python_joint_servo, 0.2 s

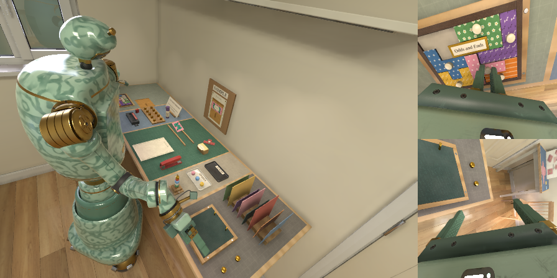R joints 24 -9 42 126 135 100 63, 436 -502 145, 56 -49 -67, 31 -63 72, 110. L joints 103 134 -123 80 111 -71 -35, -7 702 24, -1 0 -100, -3 -100 0, 14. Torso joints 330. Base. Camera 327 -767 777, 25 77 -59, 97 -19 15
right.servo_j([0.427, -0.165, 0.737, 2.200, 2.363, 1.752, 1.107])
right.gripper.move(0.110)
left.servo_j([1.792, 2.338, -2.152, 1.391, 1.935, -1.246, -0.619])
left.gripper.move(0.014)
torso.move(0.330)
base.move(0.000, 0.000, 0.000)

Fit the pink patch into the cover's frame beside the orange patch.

right.servo_j([0.427, -0.165, 0.736, 2.201, 2.362, 1.754, 1.106])
left.servo_j([1.799, 2.336, -2.161, 1.386, 1.931, -1.241, -0.622])
left.gripper.move(0.000)
